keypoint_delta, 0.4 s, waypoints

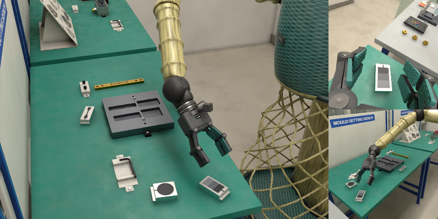R 147 736 853, 48 57 -66, -82 1 -58, 72. Camera 852, 0 56 83, 100 0 0

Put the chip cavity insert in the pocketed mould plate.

R492566450514506541538505514
